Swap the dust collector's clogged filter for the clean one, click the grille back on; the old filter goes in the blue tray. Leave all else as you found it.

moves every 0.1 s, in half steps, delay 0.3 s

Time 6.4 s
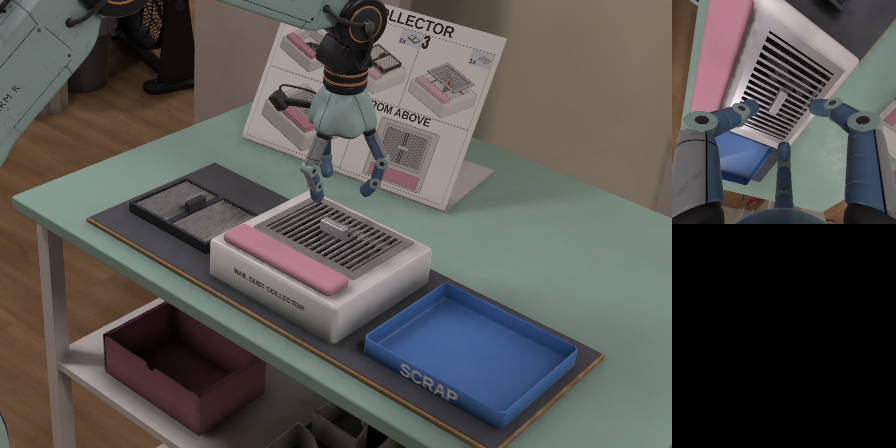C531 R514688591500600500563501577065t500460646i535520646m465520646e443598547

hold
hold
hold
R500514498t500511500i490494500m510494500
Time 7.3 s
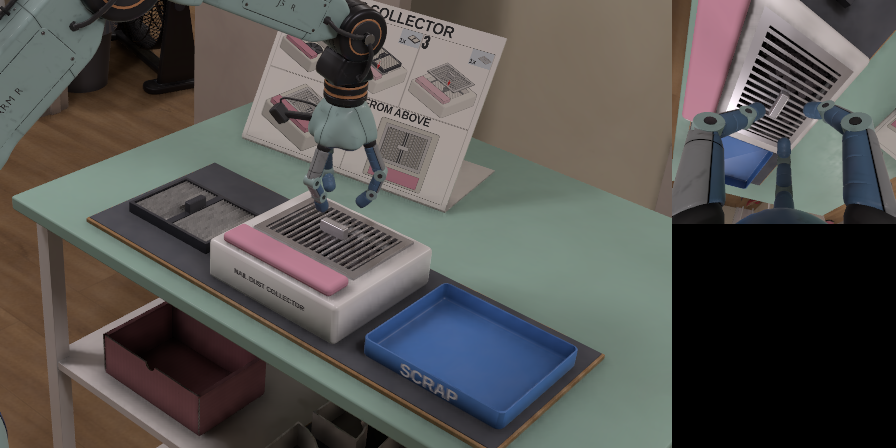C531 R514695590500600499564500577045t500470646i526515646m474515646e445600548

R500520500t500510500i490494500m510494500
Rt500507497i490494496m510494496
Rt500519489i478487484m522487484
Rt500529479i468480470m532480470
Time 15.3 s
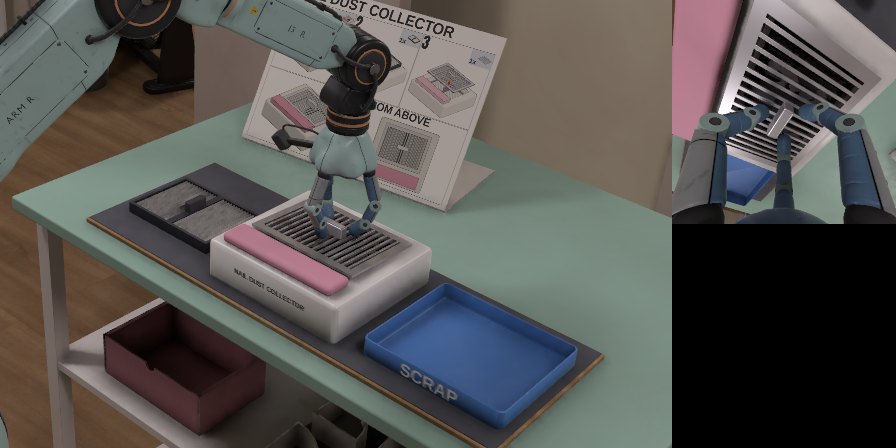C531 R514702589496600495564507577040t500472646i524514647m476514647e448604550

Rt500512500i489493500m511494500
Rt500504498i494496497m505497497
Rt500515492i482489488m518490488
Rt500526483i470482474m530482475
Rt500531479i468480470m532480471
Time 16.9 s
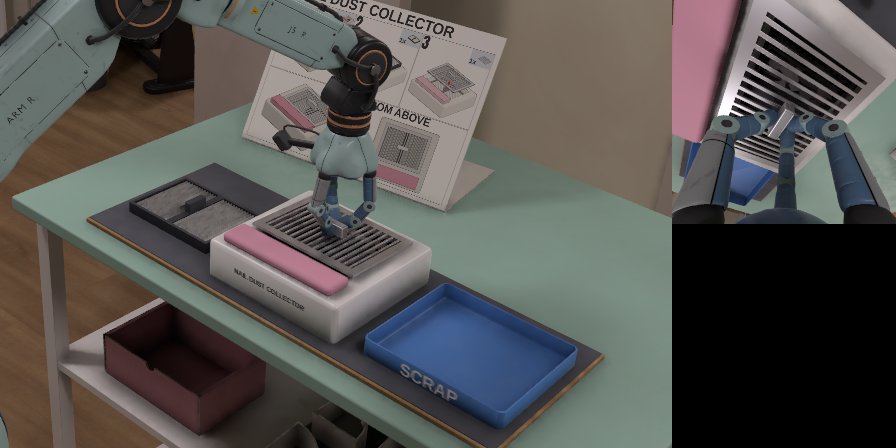C531 R514702589496600495564507577007t500484645i505508642m495508641e448604550

R498482500503500497500
R500482498503500497500
R500484500502500499500
hold
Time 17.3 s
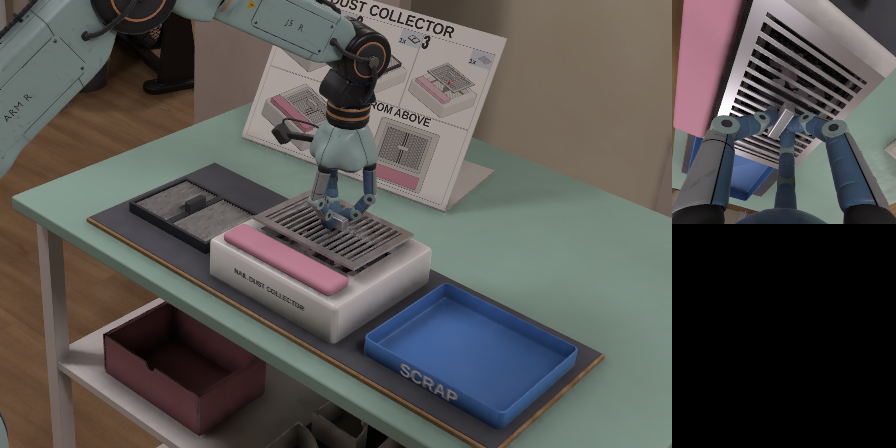C531 R514699589498600496564504577007t500484645i505508642m495508641e446602549

hold
hold
hold
hold
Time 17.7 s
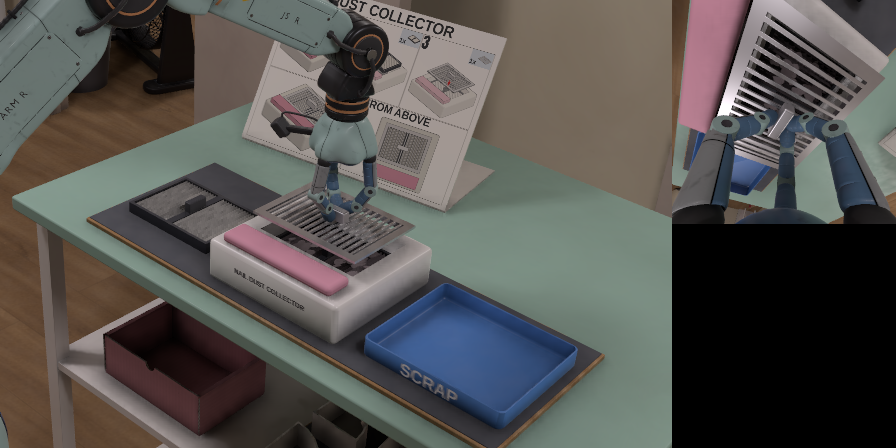C531 R514697589498600498564503577007t500484645i505508642m495508641e446601548

R493498511
R485498525
R473498549
R463500571
R456500584
R452498593502500500500
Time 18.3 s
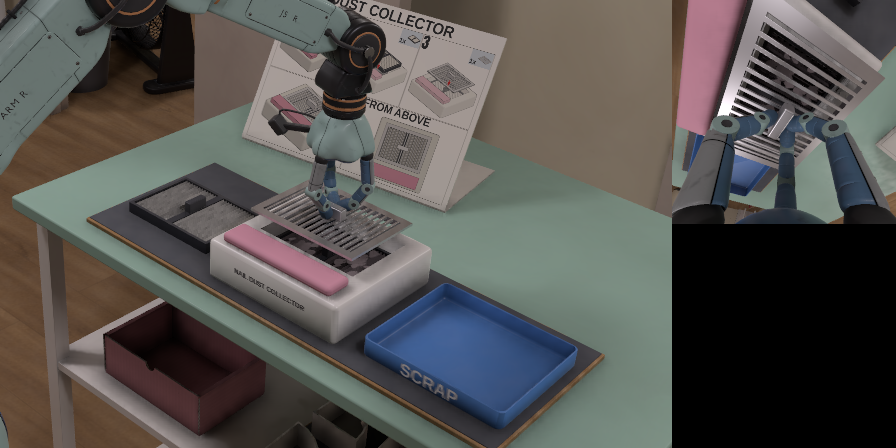C531 R512697593498600498564503577007t500484645i505508642m495508641e444601550

R449496594
R452498593
R452498593502500499500
R451500595
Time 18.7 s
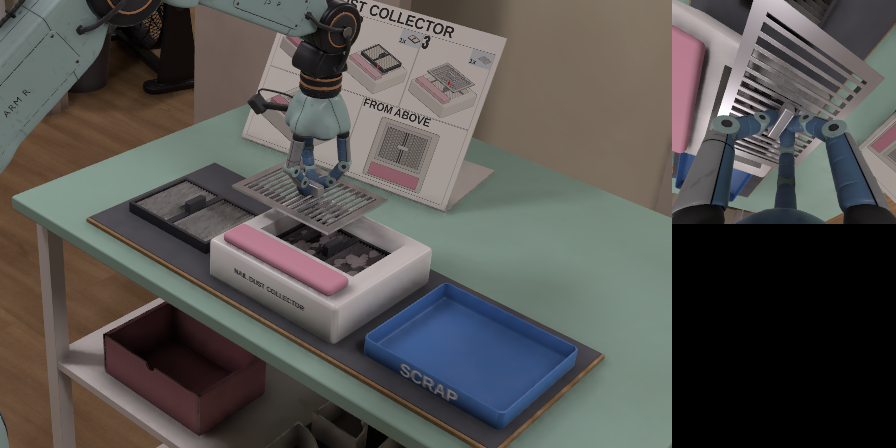C531 R502696612499600498564503577007t500484645i505508642m495508641e441605559

R452498593502500500500
R452502591
R457520582
R463544571
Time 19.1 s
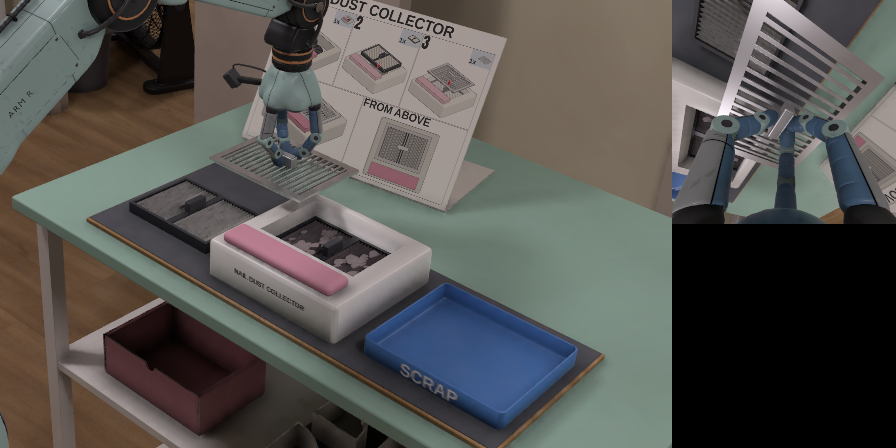C531 R491696632499600498564502577007t500484645i505508642m495508641e438612569

R481566543
R494578515
R500568500
R500548498
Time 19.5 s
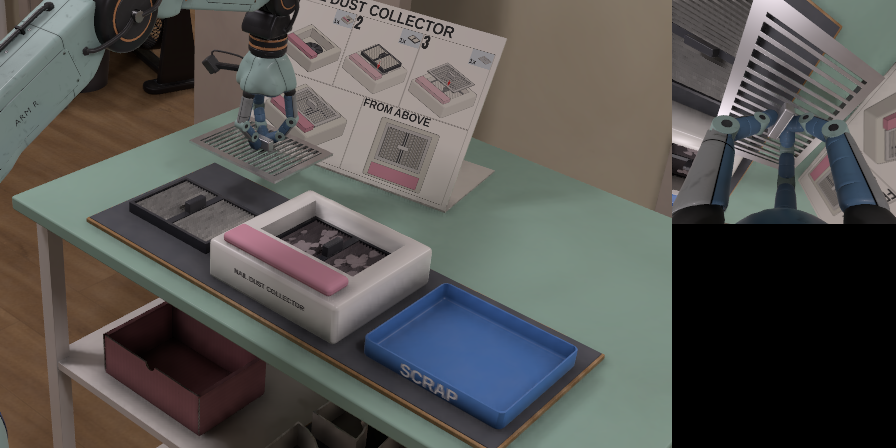C531 R483703649499600498564502577007t500484645i505508642m495508641e437624578

R500534498
R500524500
R500514500
hold
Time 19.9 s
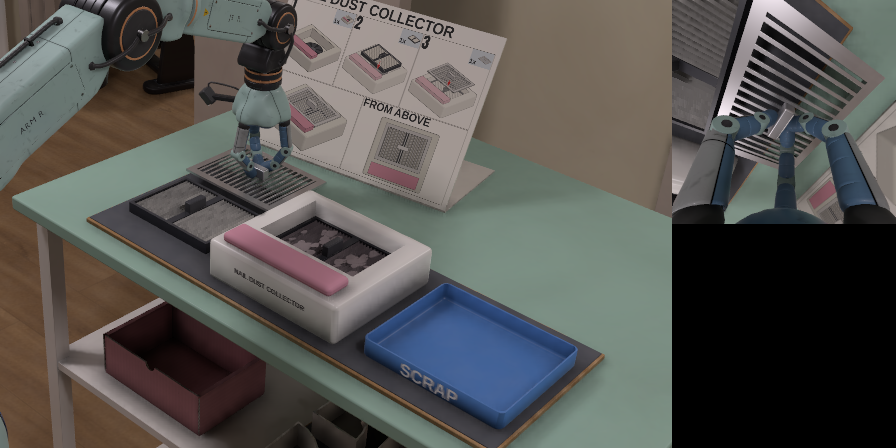C531 R482716649499600498564502577007t500484645i505507642m495508641e438628580

hold
hold
hold
Rt500516492i485489489m515489489
Rt500501500i499500500m501500500
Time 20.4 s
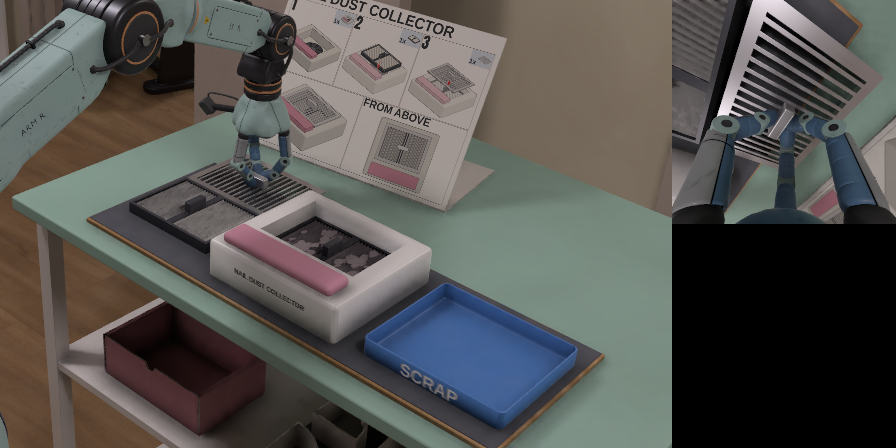C531 R482719649499600499564502577007t500484645i505508642m495508641e438629580

Rt500498500i502501500m498501500
Rt500496500i503502500m497502500
Rt500489500i512505501m489505501
Rt500478500i521509503m479509503
Rt500475500i521509503m478509504
Rt500478500i516506503m483506503
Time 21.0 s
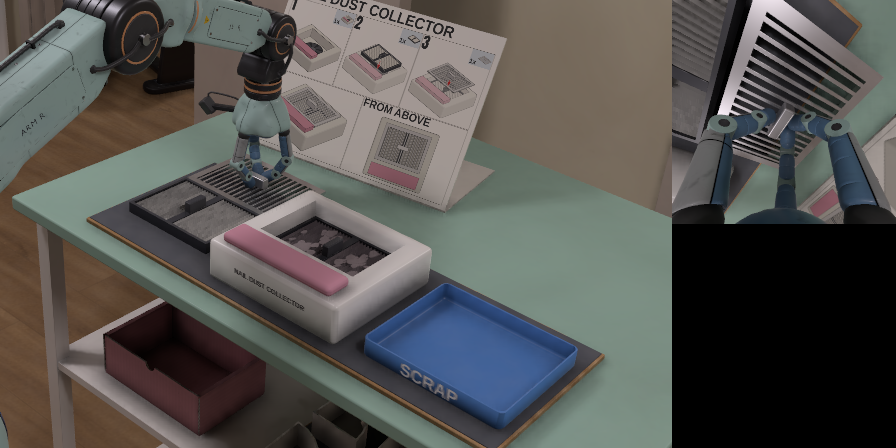C531 R482719649499600499564502577017t500479645i510510643m491510642e438629580

Rt500487500
Rt500502501i506502501m493502501
Rt500509501i505502501m495502501
Rt500510501i505502501m495502501
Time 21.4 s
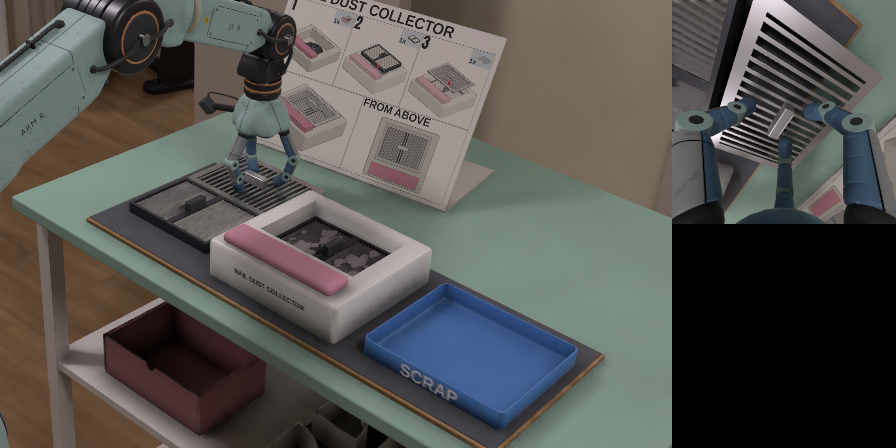C531 R482719649499600499564501577062t500452646i529518646m471518646e438629580

Ri505502501
Rm496501501
hold
hold
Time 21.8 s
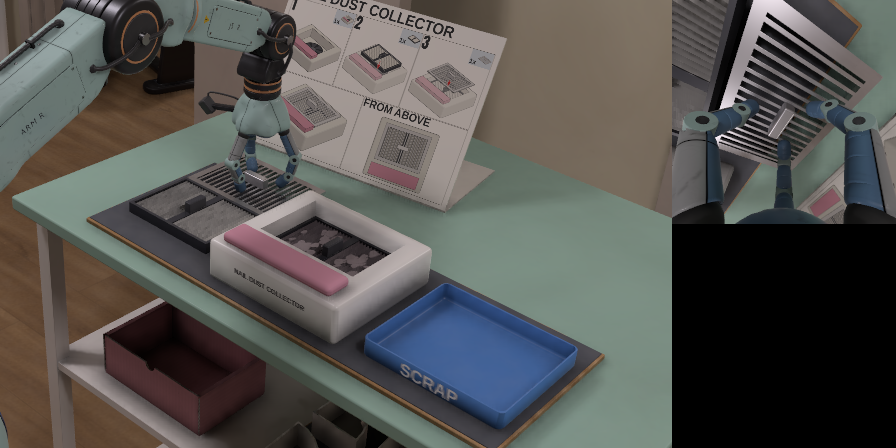C531 R482718649499600499564501577060t500461647i532519646m468519646e438629580

R500490500
R500472498500502500500
R503442495500510500500i499499500m500500501
R508422485500522500500i498499500m502500500
R517430465500538500500
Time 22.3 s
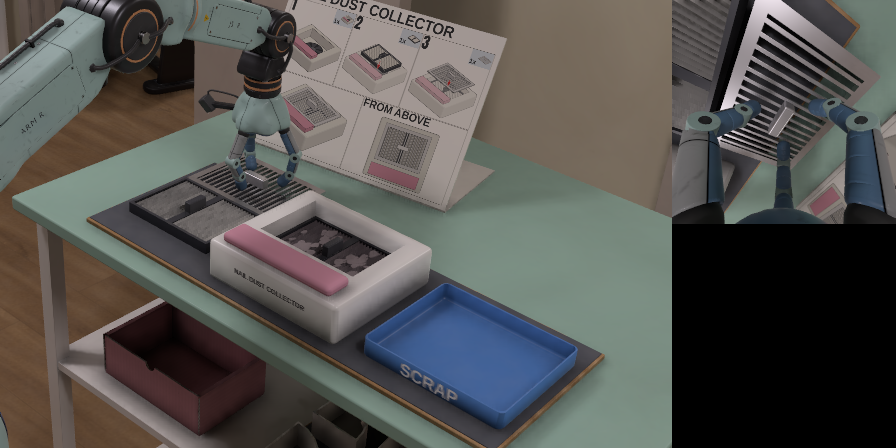C531 R482716649499600499565501576063t500462647i535520647m465519647e437627580

R526450445500552500500
R536472433500558500500
R537490427500558502500
R537500427500558502500
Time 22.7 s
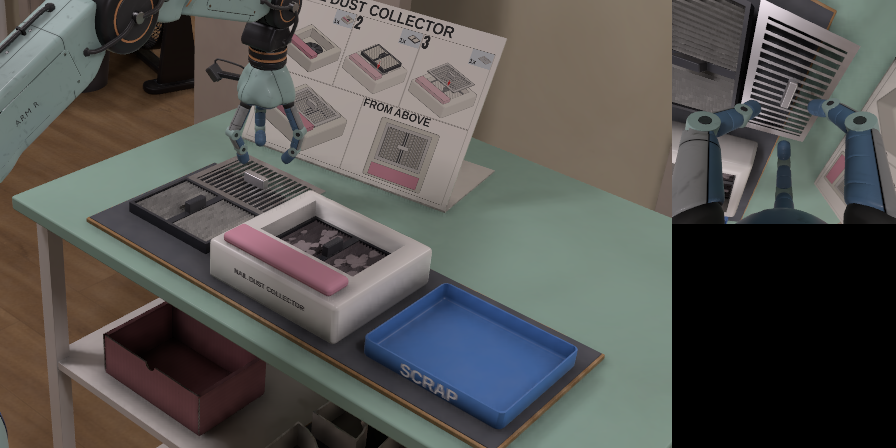C531 R486702642500600499583501556061t500462647i534519647m466520647e437617573

R539502425500560500500
R540500423500560500500
R538500425500558500500
R538500423498560500500
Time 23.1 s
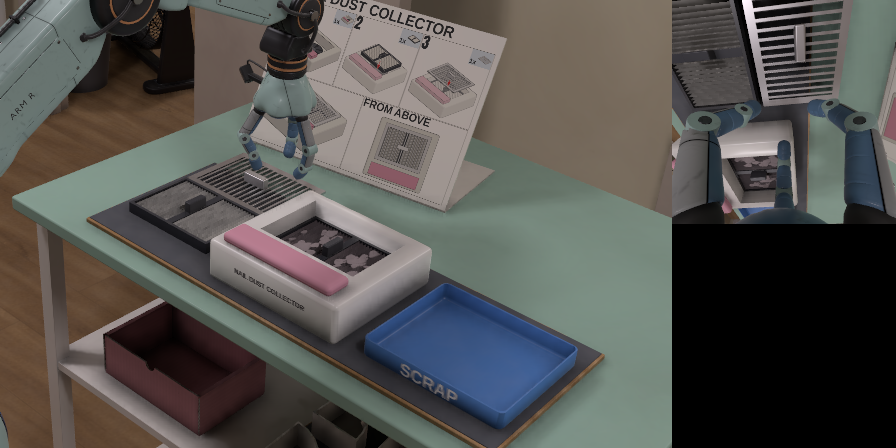C531 R494701626499600500599501515061t500462647i534519647m466520647e440609564

R538500425498558500500
R539500425500558500500
R539500425500556500500
R540500423500546500500
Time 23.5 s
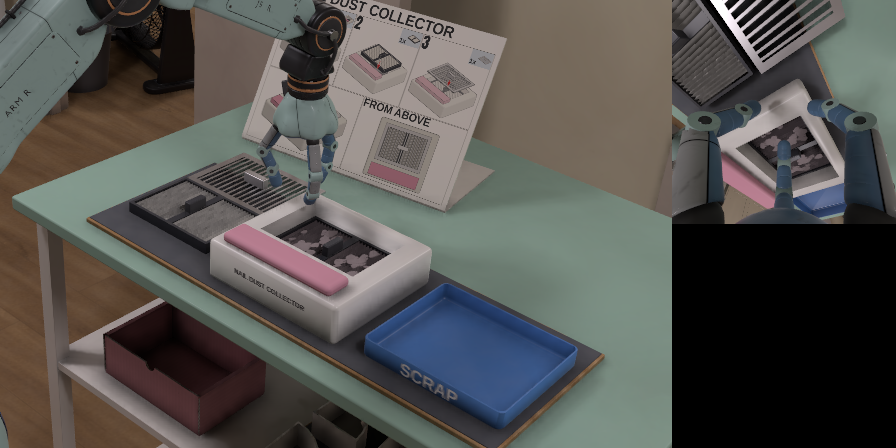C531 R503700610500600500595500470061t500462647i534519647m466520647e442604556

R539500425500534500500
R529502441498520500500
R519500464
R508500484
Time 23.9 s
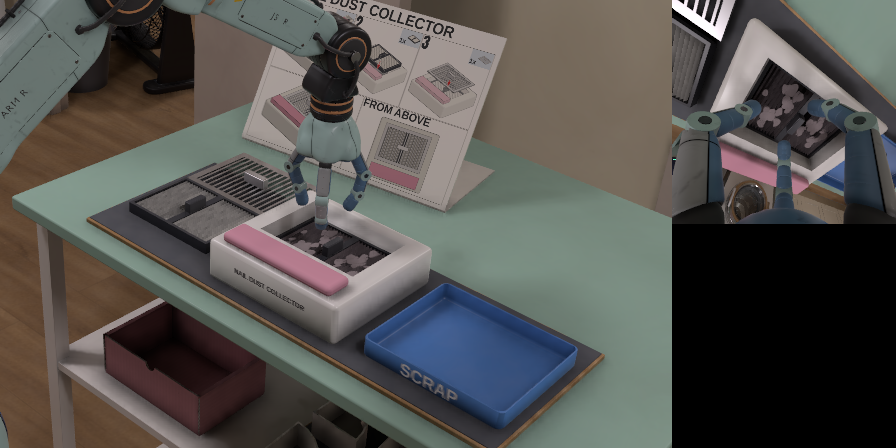C531 R511700593500600501579501439061t500462647i534519647m466520647e445601549

hold
hold
R500500500
hold
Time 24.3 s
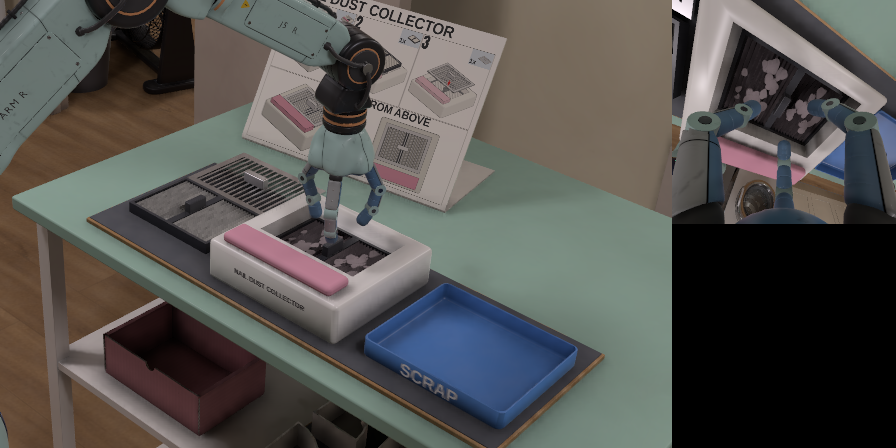C531 R514701588500600500577500436061t500462647i534519647m466520647e446600547

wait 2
R500510500t500512500i489494500m511494500
R500520500
R500532500t500513500i489494500m511493500
R502540500t500513500i488493500m511493500
R502534500t500512500i488493500m511493500
R500526500t500511499i488493499m512493499
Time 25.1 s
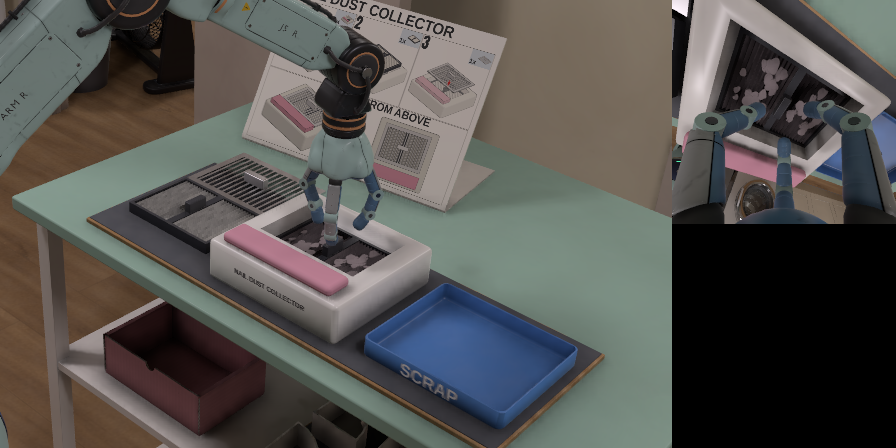C531 R514704588500600500577500436042t500472647i525515647m475515647e447602548

Rt500509496i488493494m512493494
R500504498t500519489i478487484m523487484
Rt500529480i469480471m531480471
Rt500531478i472479472m527479473
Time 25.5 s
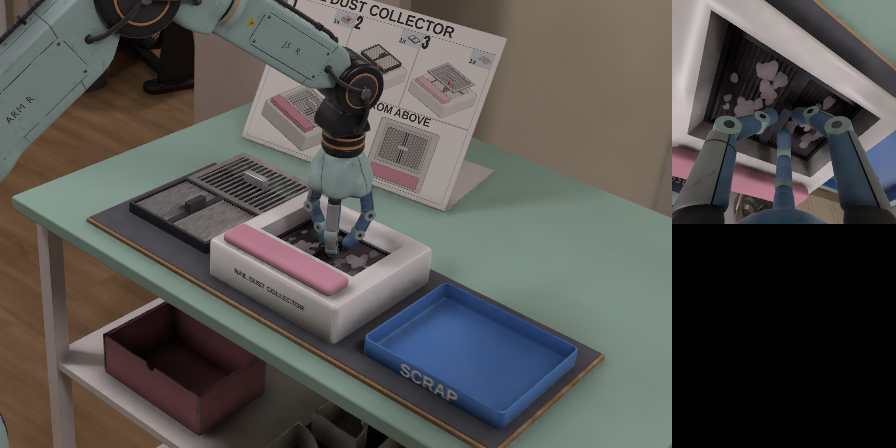C531 R514710588500600500577500436016t500484647i513508647m487509647e448604549

Rt500533477i474479474m525479475
Ri475478475m524478476
Rt500532478
Ri476477475
hold
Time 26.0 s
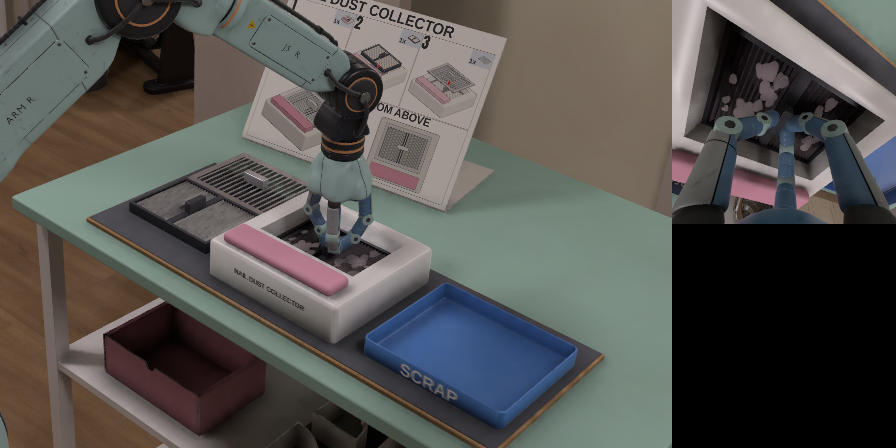C531 R514710588500600500577500436005t500485646i505507643m495507643e448604549

Rm523477476
hold
Rt500532477i477476475
hold
Ri478476476m522476477
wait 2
R500488500t500533476i479476477m521476477
R500472500
R500450500m520476478
R500432498
R514424487t500533475i480475477m519475478
R528432470
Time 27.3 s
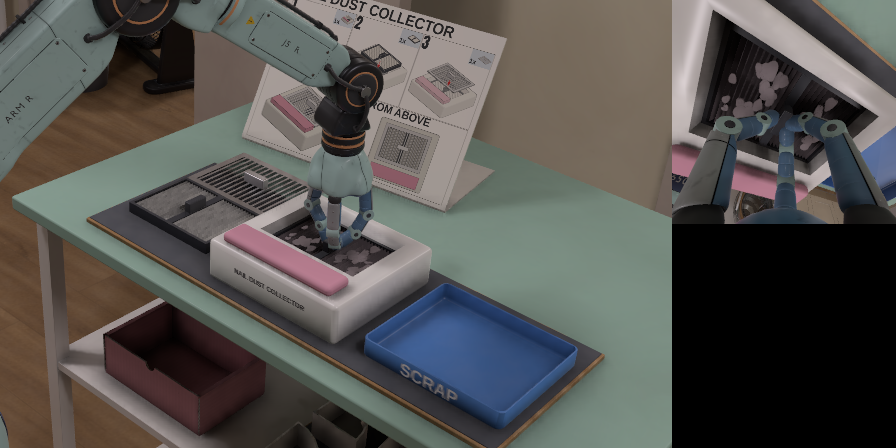C531 R514706588500600500577500436005t500485646i505507643m495507643e447602548

R550462451t500531478i472480471m528480471
R566490436
R574506428
R574506428
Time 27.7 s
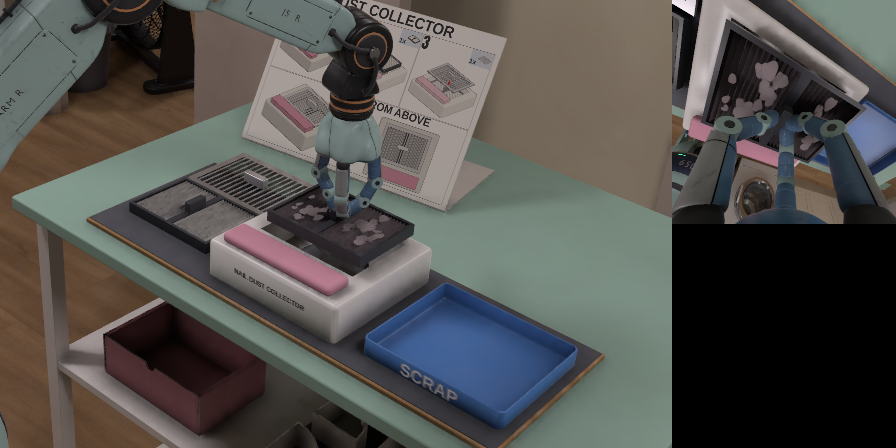C531 R519691584500600500577500436005t500485646i505507643m495507643e447599544

R571504429
R571504429
R574504428
R572504427
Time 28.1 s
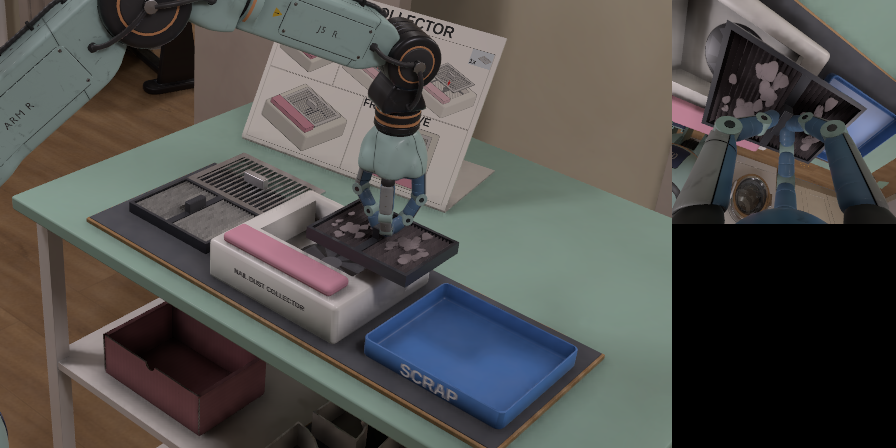C531 R534692568499600500577501436006t500486645i505507643m495507643e457606539

R571508429
R569514431
R555536446
R538554464
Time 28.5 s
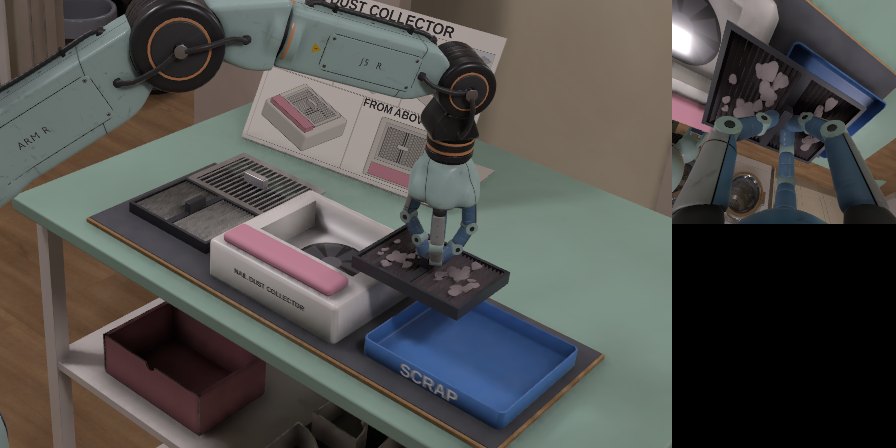C531 R550693552499600500577501436006t500486645i505507643m495507643e468618532

R521548483
R508534494
R500516500
R500504502500500498500
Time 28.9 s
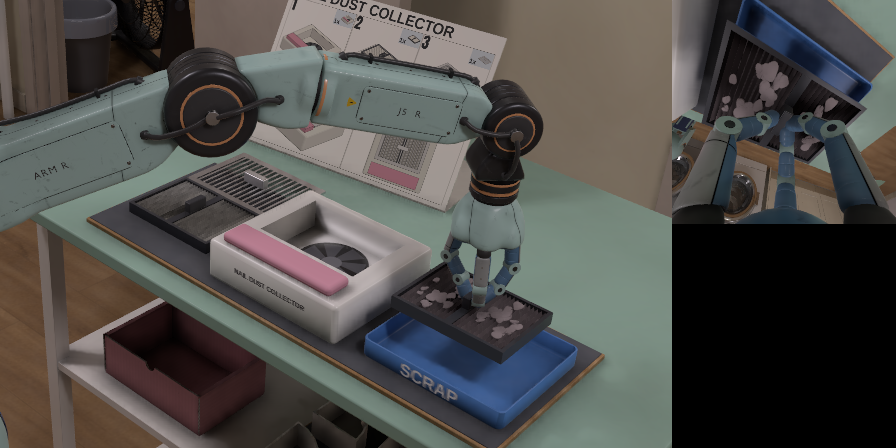C531 R561702542499600500577501436005t500486645i505507643m495507643e476632527

hold
R500498500
hold
hold
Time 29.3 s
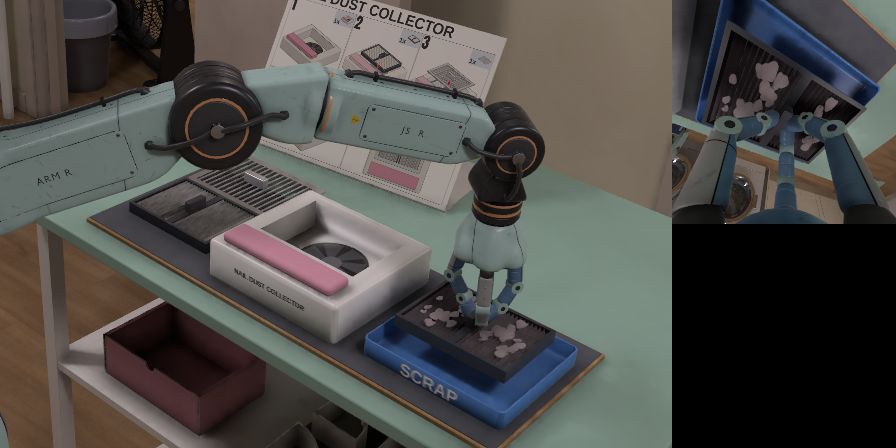C531 R561705542500600500577500436005t500486645i505507643m495507643e475631527

R500510500
R498524500
R498534500
R500536500
R500530500500502498500
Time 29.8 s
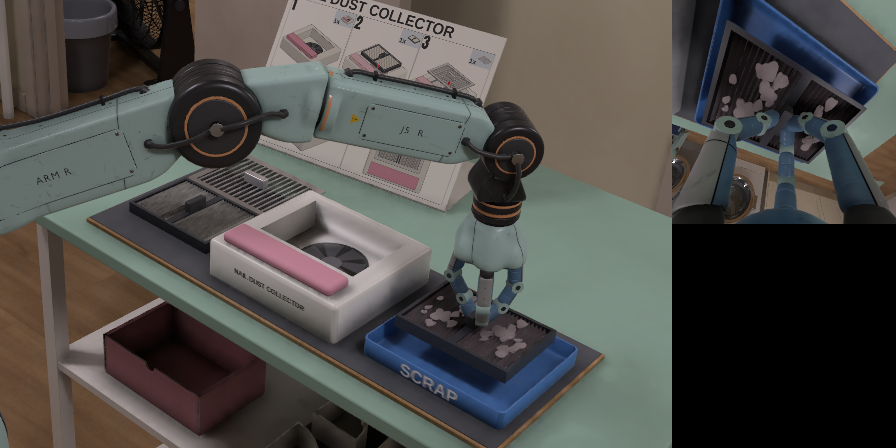C531 R561707541500600500577500436005t500486645i505507643m495507643e476632527

R500522500
R500512500
hold
hold
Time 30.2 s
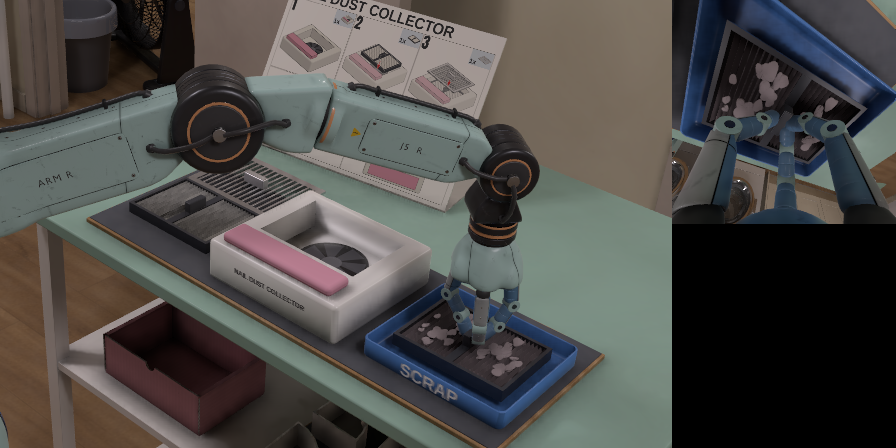C531 R561714541501600500576500436005t500486645i505507643m495507643e476633528

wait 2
Rt500517491i484488488m516488488
Rt500501500i499500500m501500500
Rt500498500i502501500m498501500
Rt500496500i503502500m497502500
Rt500490500i511504501m489505501
Rt500478499i520509502m479509502
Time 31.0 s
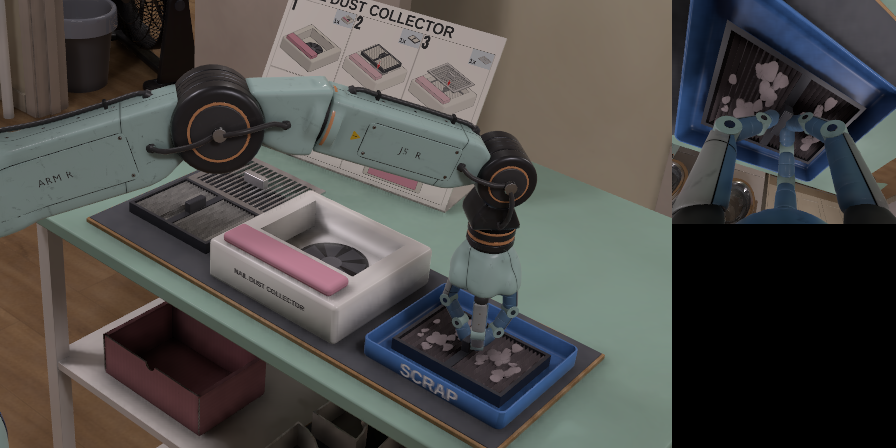C531 R561715541501600500576500436008t500484646i506508644m494508644e476633528

Rt500483501i520508503m479508503
Rt500490500i515506502
Rt500499501m492502501
hold
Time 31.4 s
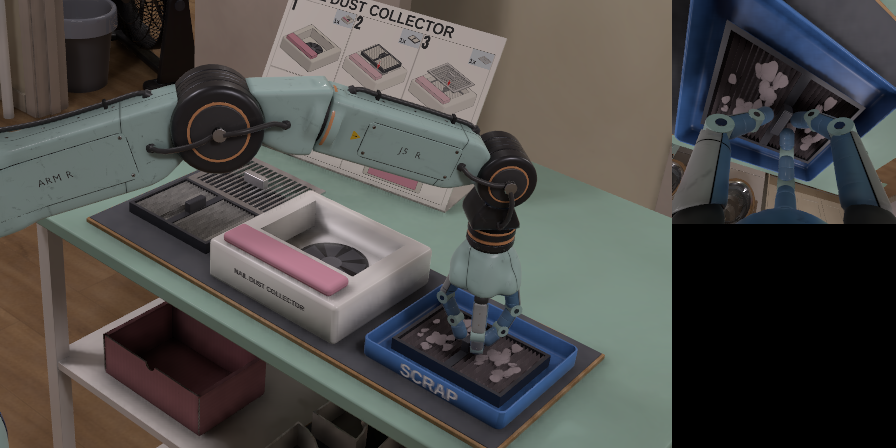C531 R561715541501600500576500436037t500469646i519514645m481514645e476633528

hold
Ri501500500
Ri501500500
hold
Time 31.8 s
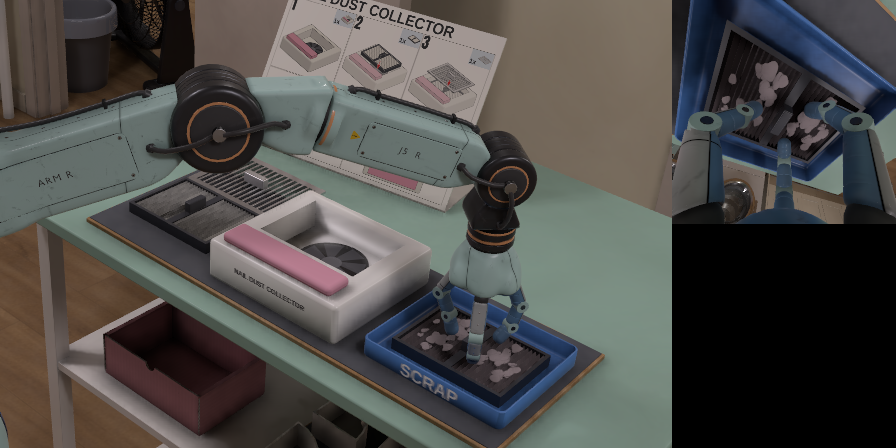C531 R561715541501600500576500436055t500464647i531518646m469518646e476633528

hold
R500486500
R498468500
R493440502
R485422511
R459430531
R435454552
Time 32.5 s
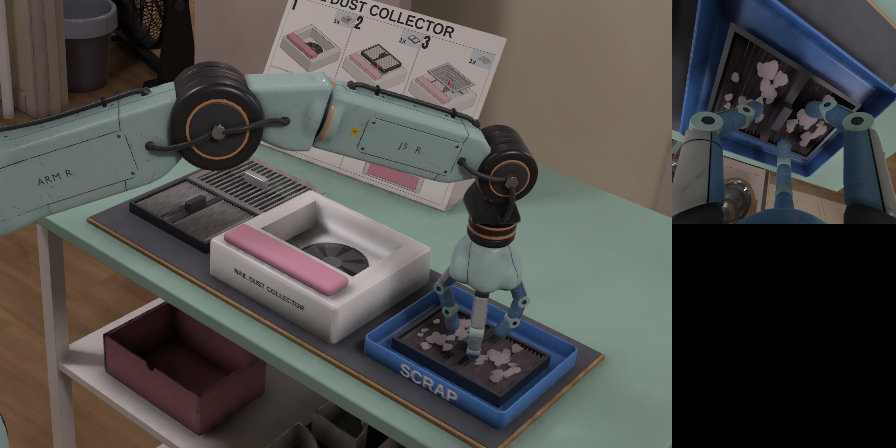C531 R561710541501600500576500436055t500464647i531518646m469518646e475630528

R420476564
R414490569
R413498569
R413500569501498502500
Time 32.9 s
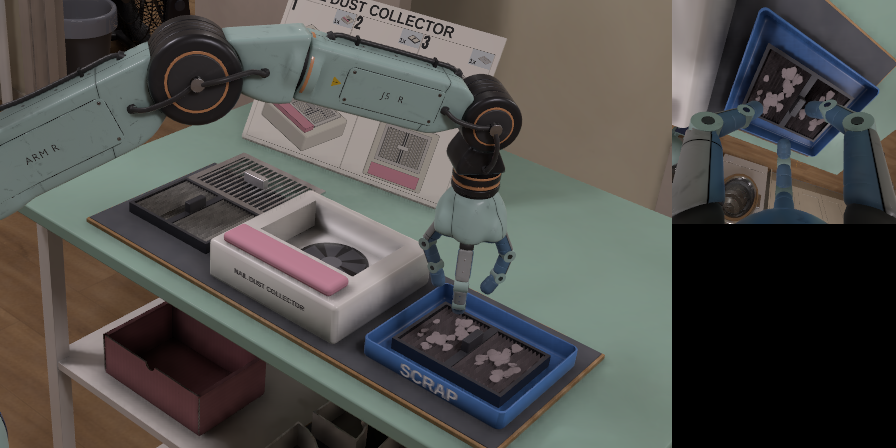C531 R551697550501600500576499436055t500464647i531518646m469518646e464613532

R413500569
R414500569500500502500
R415500567
R414500569
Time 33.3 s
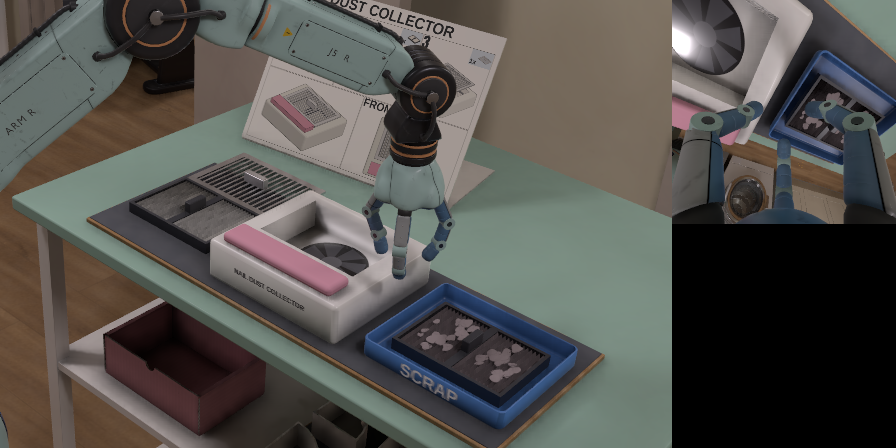C531 R531697565501600501577500436055t500464647i531518646m469518646e452601539

R415500567
R414500569
R415500567501500502500
R415500567
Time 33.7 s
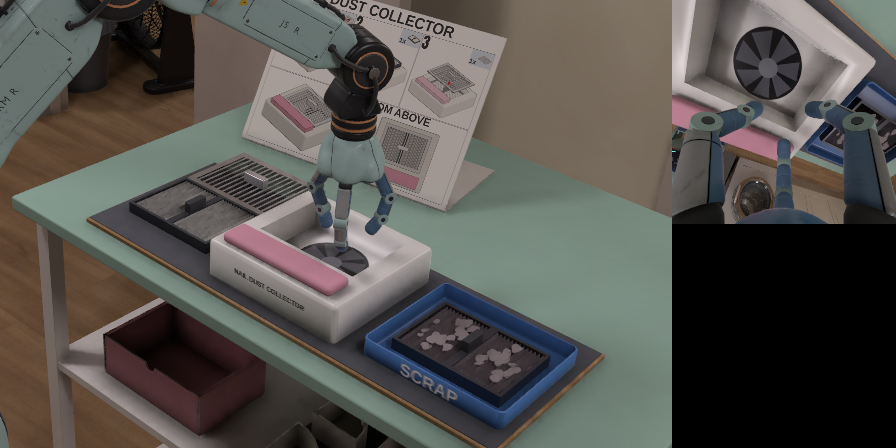C531 R513697580501600500577499436055t500464647i531518646m469518646e441594543

R413500569
R413500569
R415500567
R414500569
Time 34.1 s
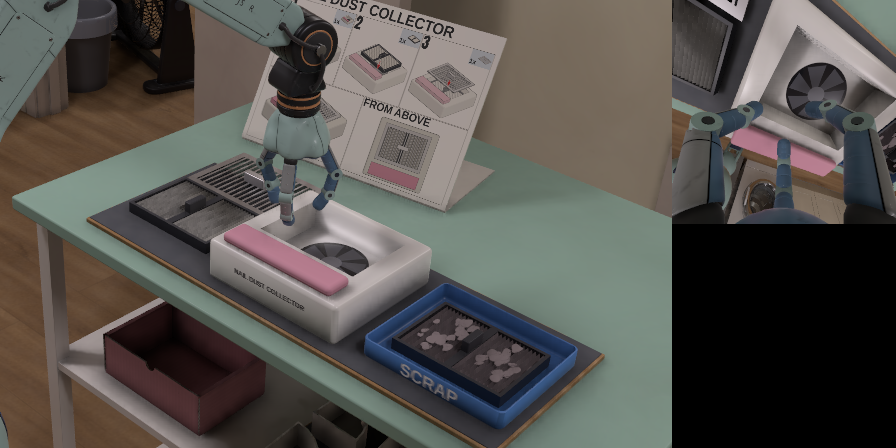C531 R494696595501600500577500436055t500464647i531518646m469518646e432591547

R415502567
R417508566
R432528557
R448550545501500502500
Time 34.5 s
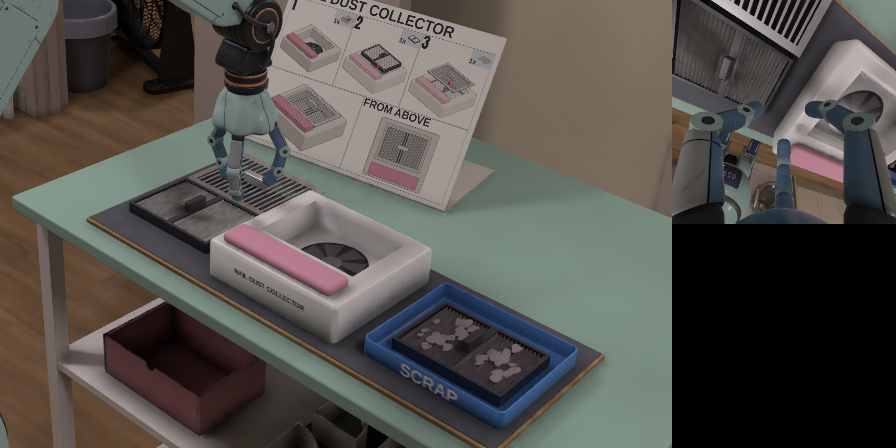C531 R475697610501600500577499436055t500464647i531518646m469518646e425589552

R469550525
R490536508
R498520500
hold
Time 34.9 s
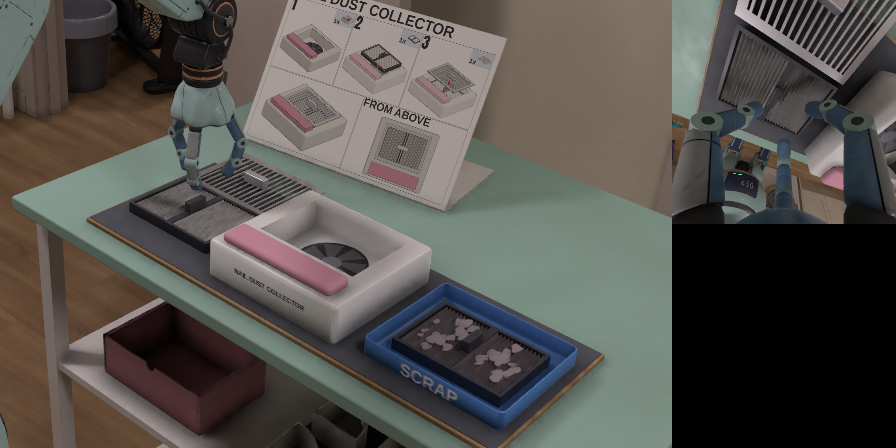C531 R461704621500600500577500436055t500464647i531518646m469518646e423593558

hold
hold
hold
R502506500t500513500i490494500m510494500
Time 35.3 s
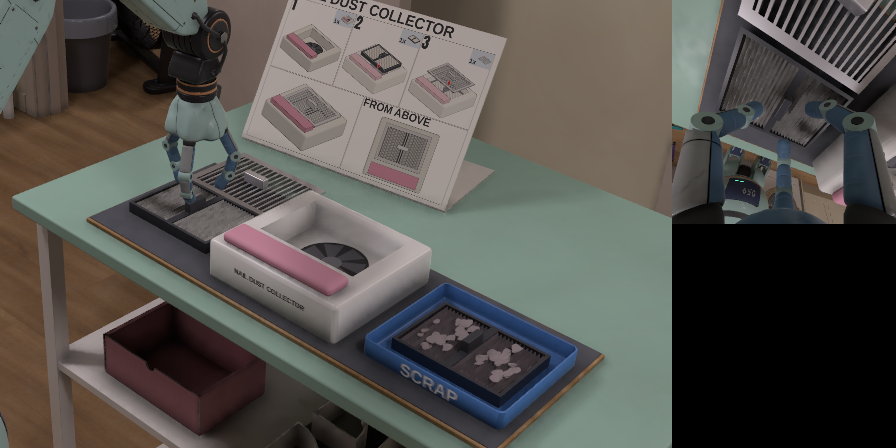C531 R460708621500600500577500436055t500464647i531518646m469518646e424594559

R502516500498500501500
R502526500t500513499i490494500m510494500
R502532500498500501500t500513500i489494500m511494500
R502528500t500512500i490494500m510494500
R502518500t500505500i490494500m510495500
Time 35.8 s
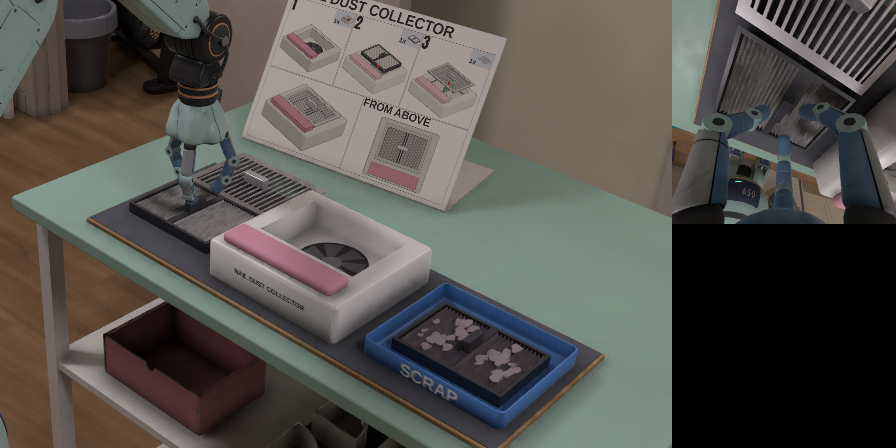C531 R461711621499600499577500436033t500477647i522513647m478512647e425596561

R500510500t500499499i499499499m505497499
Rt500509496i493495496m507495496
Rt500522489i480487486m519487486
Rt500531481i469480474m529481474
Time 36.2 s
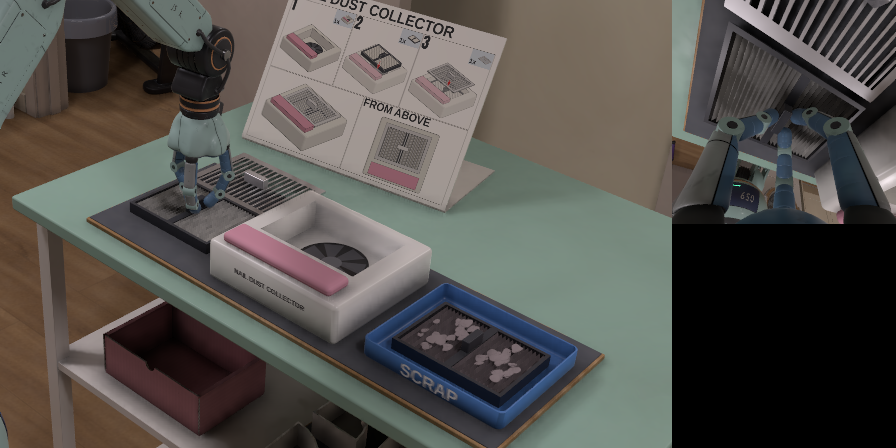C531 R461715621499600499577500436016t500483647i513509647m487509647e426598563

Rt500535476i468477469m531477469
Rt500533477i474477474m526477474
Rt500532478i476477475m524477475
Rt500531479i477477476m523477476
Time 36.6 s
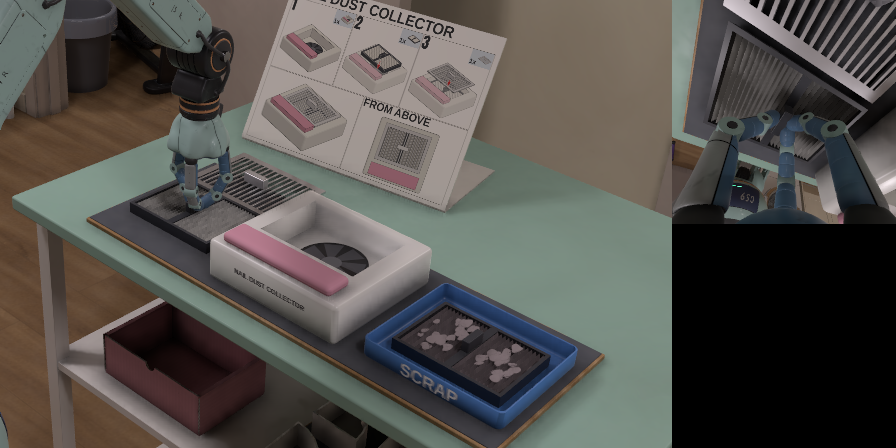C531 R461715621499600499577500436006t500487646i505508643m495508643e426598563

R500500500i478477477m522477477
Ri479477478m521477478
Rt500530480m521477479
Ri480477479m520477479
hold
Ri481477480m519477480
R500498500
R500488500i482477481m518477481
R500472500
R500446500
R503422497i483477482m516477482
R516412487
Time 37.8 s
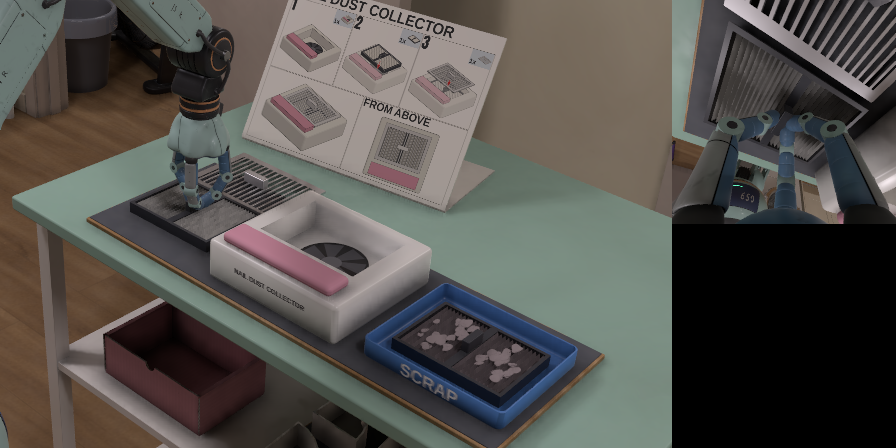C531 R461714621499600499577500436006t500486646i505508643m495508643e425597562

R535418476
R559448461502500500500t500531479i484476482m515476483
R577476447501500502500t500529481i476481477m524481477
R585494441501500502500
